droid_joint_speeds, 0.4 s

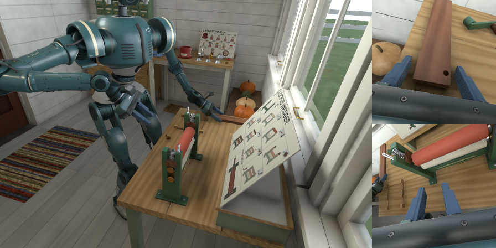R joints 38 79 -50 136 -108 43 35, 394 -189 955, 45 54 -71, 43 -83 -35, 29. L joints -26 40 -15 108 -38 -45 -93, 385 390 726, 79 35 -50, 41 -91 0, 78. Torso joints 393. Base. Camera 948 -650 1360, -54 67 -51, 76 64 4

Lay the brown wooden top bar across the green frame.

[0.00, 0.00, 0.00, 0.00, 0.00, 0.00, 0.00, 0.74, 0.00, 0.01, 0.00, 0.00, 0.00, 0.01, 0.00, 0.66, 0.000, 0.000, 0.000, 0.000]
